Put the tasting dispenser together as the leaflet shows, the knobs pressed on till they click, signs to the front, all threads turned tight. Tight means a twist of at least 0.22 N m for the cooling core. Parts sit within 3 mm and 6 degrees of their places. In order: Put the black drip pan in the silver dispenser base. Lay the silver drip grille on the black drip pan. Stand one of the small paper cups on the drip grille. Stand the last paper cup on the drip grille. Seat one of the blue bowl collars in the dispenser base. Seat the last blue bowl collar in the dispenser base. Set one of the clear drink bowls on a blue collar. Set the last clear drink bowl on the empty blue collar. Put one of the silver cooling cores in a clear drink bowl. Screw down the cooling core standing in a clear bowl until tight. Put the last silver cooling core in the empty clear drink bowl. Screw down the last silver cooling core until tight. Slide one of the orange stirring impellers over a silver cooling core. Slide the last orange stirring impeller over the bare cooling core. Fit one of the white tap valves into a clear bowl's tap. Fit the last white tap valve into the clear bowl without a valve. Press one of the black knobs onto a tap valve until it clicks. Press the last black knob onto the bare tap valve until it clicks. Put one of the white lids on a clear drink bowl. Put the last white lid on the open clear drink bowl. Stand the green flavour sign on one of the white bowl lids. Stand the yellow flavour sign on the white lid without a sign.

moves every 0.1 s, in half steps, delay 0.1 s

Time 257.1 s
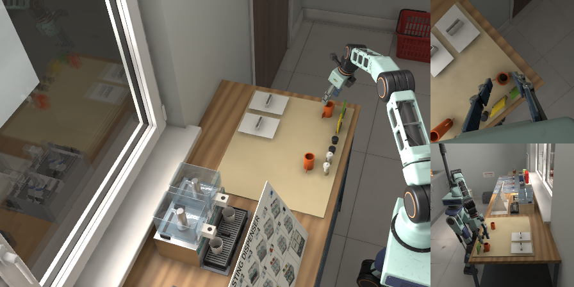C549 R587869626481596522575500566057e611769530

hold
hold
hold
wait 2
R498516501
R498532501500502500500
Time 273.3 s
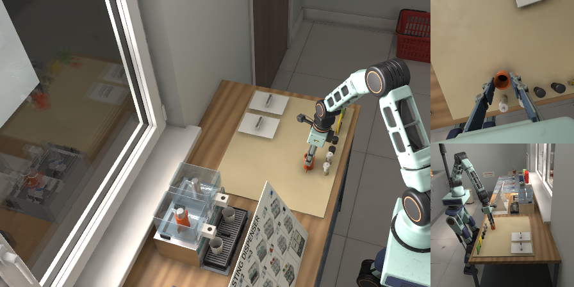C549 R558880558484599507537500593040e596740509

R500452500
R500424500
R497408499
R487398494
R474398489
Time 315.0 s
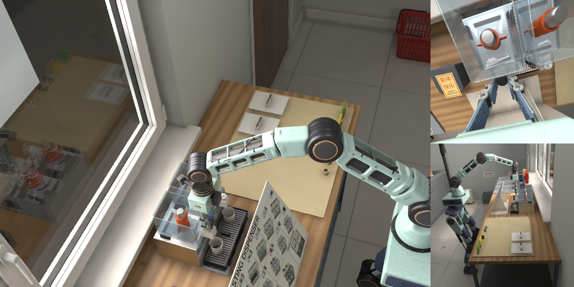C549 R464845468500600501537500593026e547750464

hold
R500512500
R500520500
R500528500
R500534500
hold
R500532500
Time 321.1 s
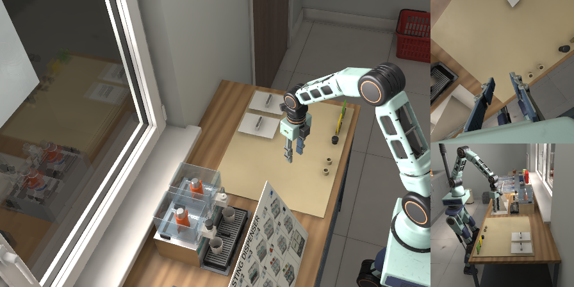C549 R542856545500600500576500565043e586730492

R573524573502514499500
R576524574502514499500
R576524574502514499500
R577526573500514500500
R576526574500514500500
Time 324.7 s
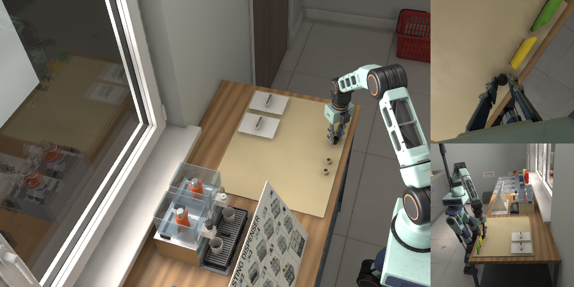C549 R587887586500600500591500540026e601758523

R497458497
R476446483500496500500
R454448464497490499500
R436454450499486498500
R426464441500484500500
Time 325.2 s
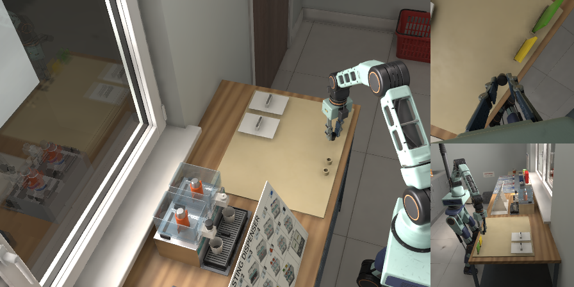C549 R582876583500600500590500544026e600750518

R422468438498484501500
R423468440498486501500
R423468440498484501500
R422468438499484498500
R422466438499484498500e477476464
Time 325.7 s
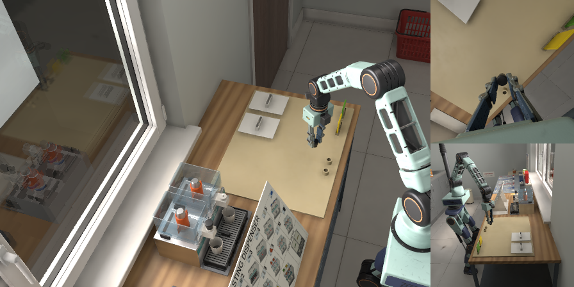C549 R561867566500600500582500557026e591740506

R422466438498484501500
R425468439498486501500
R423468440500486500500
R422468438500484500500
R422468438498484501500
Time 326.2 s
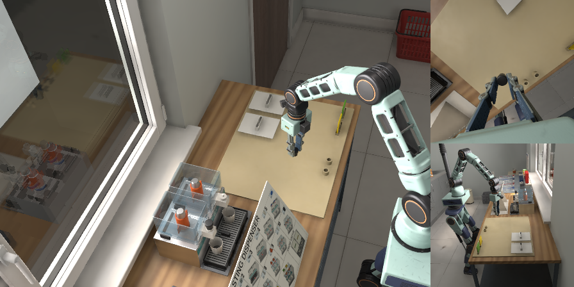C549 R540858549500600500574500568026e585734496

R423468440498484501500
R423468440500484500500
R423468440500484500500
R421468438498484501500
R421468440498484501500
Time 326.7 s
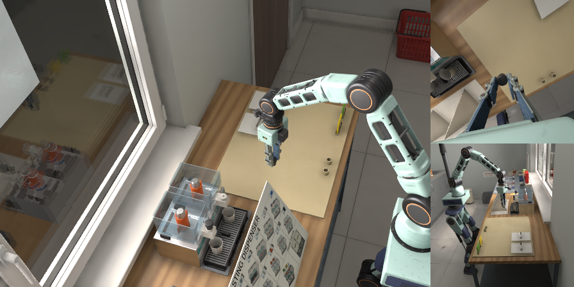C549 R518849532500600500562500578026e578732488

R423468440500484500500
R425468439500486500500
R422468438501486502500
R423470440501484502500
R423468440500484500500
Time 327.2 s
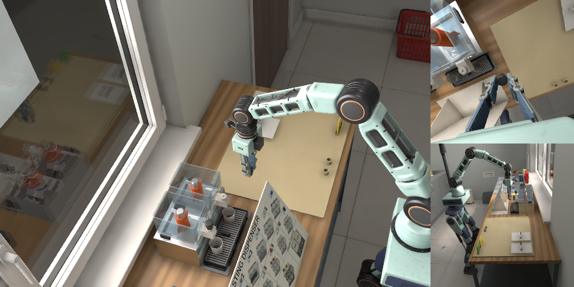C549 R497840515500600500550500587026e569735481

R422468438498484501500
R426474441498484501500
R446504459500490500500
R467536474501494502500
R486544491
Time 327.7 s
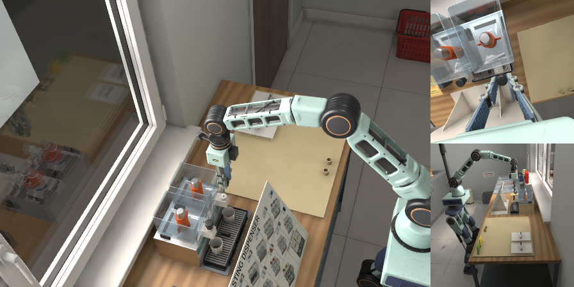C549 R477834500501600500538500593026e558742476

R497534497
R502518499
hold
hold
R500500500
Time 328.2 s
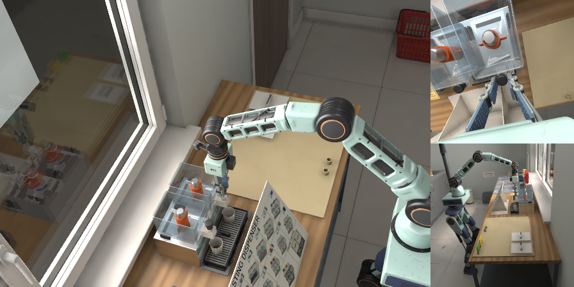C549 R475841498500600500536500593026e556744476

hold
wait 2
R500504500
R498510501
R498512501
R500510500
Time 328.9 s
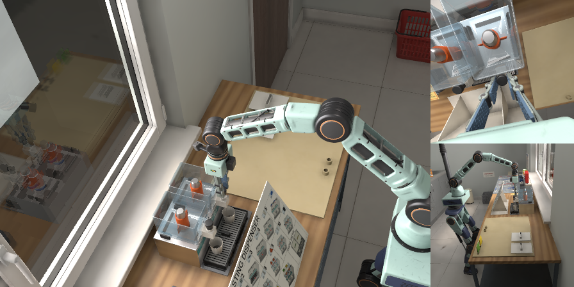C549 R475843498500600500537500593026e556745476

R500508500
R500510500
R500510500
R500510500
hold
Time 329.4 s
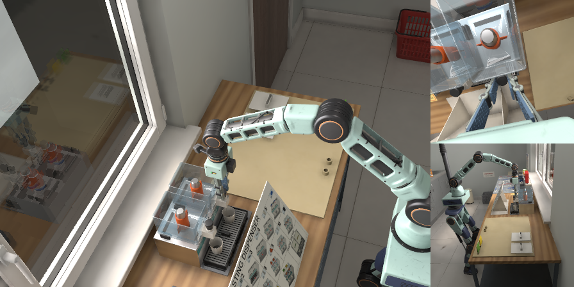C549 R475845498500600500537500593026e555746476

hold
hold
R500512500
R500520500
R500528500
R500534500
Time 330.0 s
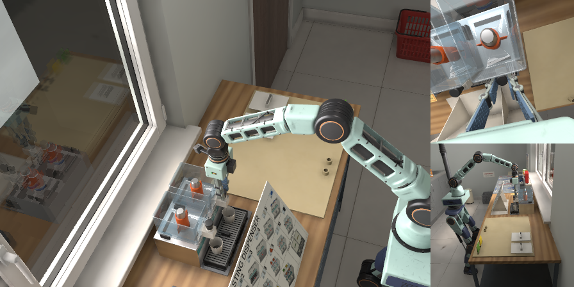C549 R475845498499600500537500593026e555746476

hold
hold
R500532500
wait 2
R500514500
R500496500
R500480500
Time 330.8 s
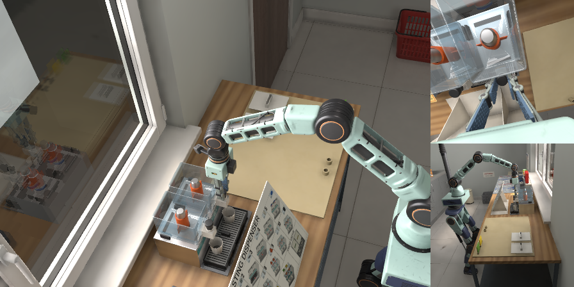C549 R475846498499600500537500593026e555746476

R502468499
R502478499
hold
R500500500
hold
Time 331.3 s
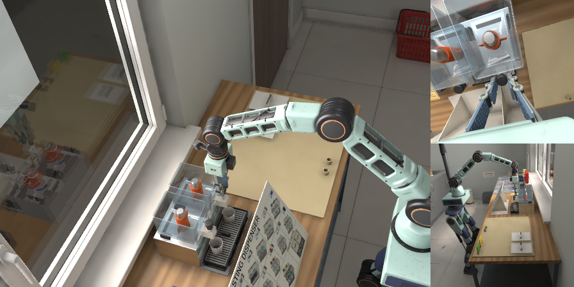C549 R475841498499600500536500593026e556744476

hold
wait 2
R500514500
R500526500
R500526500
R500516500
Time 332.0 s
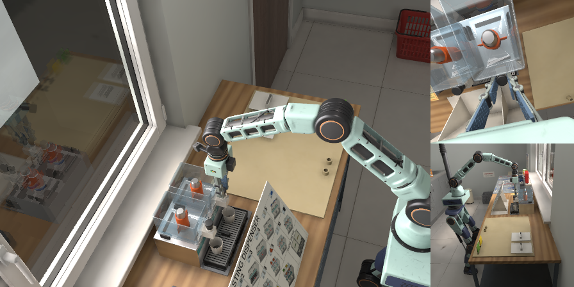C549 R475844498500600500537500593026e555745476

hold
hold
hold
R500504500500498500513
hold
hold
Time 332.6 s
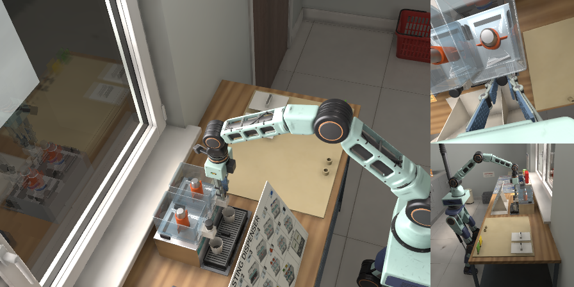C549 R475846498500600500536500593026e555746476

R500500500
hold
hold
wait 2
R500484500500500500540
R500468500500500500540
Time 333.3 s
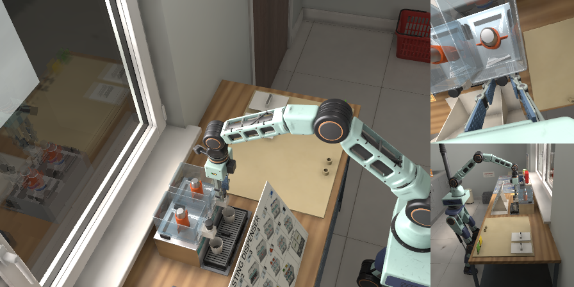C549 R475846498500600500536500593039e555746476

R500454500500500500540
R501450504500500500540
R515450516500500500533
R532458533501500502500e537470514
R548488552502502506500
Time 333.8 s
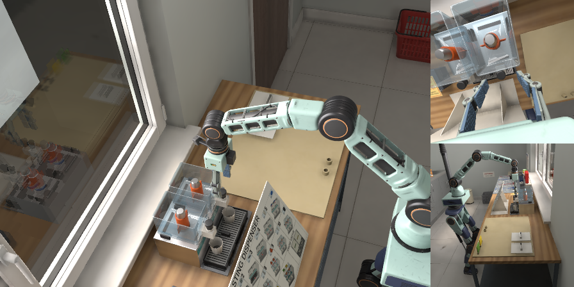C549 R476834500499600500536500593084e558742476

R559520565503502507500
R563536568502500506500
R564538567502500506500
R564536565503500507500
R562536566503500507500
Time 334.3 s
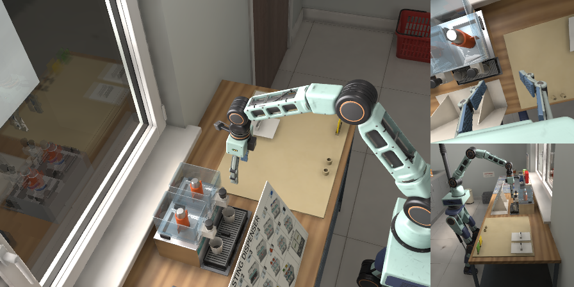C549 R492839516494600502536500593089e570734482

R564536565503500507500
R559534563502500506500
R550526552504500505500
R535520536
R518510519
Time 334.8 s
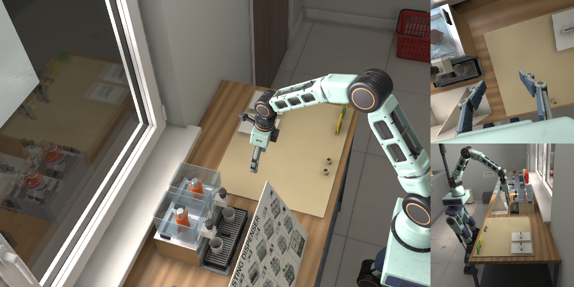C549 R508848533487599505536500593089e580732489

hold
hold
hold
B500499500
B500496500
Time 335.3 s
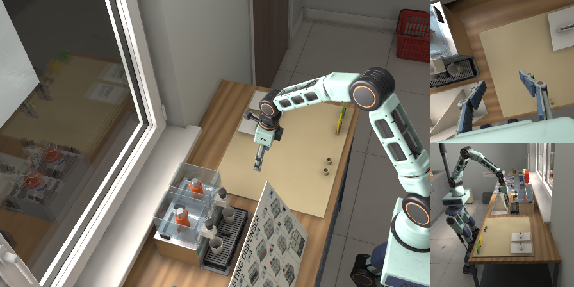C549 R511849536487599506536500593089e580732490

B500491500
B500486500
B500482500
B500478500
B500474500
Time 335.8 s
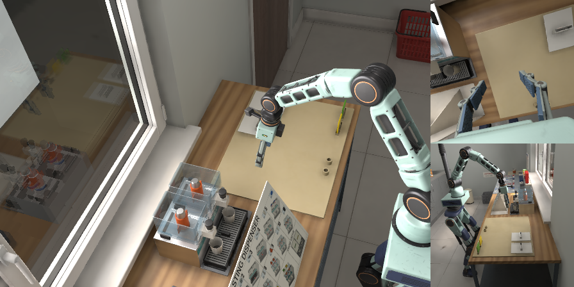C549 R513849541487599506536499593089e582732495

B500471500
B500468500
B500466500
B500465500
B500464500
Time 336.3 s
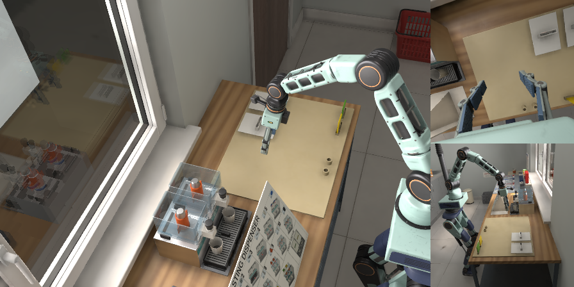C549 R519849556487599506536499593089e588732510

B500463500
B500464500
B500464500
B500466500
B500468500
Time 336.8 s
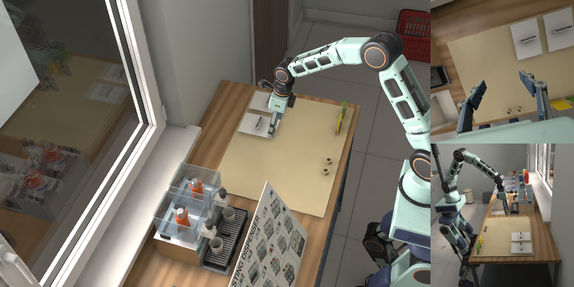C549 R526849575487599506536500593089e595732529

B500471500
B500473500
B500477500
B500481500
B500485500
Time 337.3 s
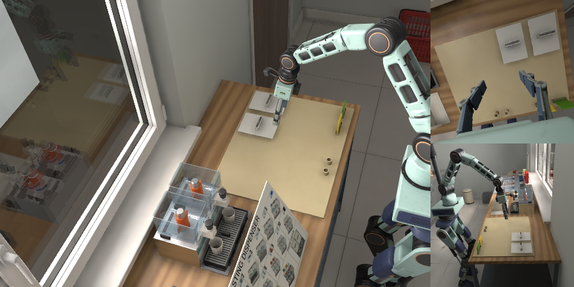C549 R531849590487599506536500593089e601732544

B500490500
B500495500
hold
hold
hold
